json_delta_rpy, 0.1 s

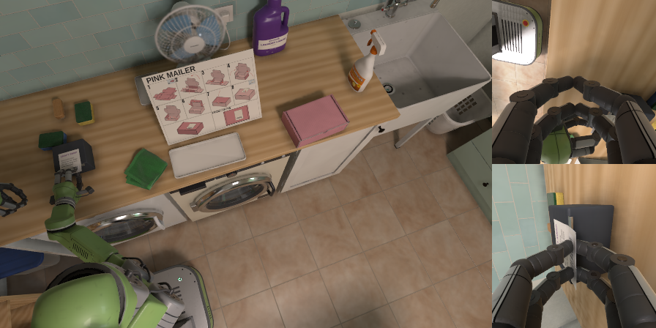R 594 37 980, 91 1 -42, -42 -1 -91, 0, tips 19 -7 147, 18 5 147, -18 5 146, -18 -7 146. L 502 176 1059, 3 -15 -99, 98 19 0, 0, tips 19 5 146, 18 -8 146, -18 -5 146, -18 8 146. Base. Camera 44 -446 2021, 34 -14 -93, -32 -95 2

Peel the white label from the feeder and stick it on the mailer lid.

{}
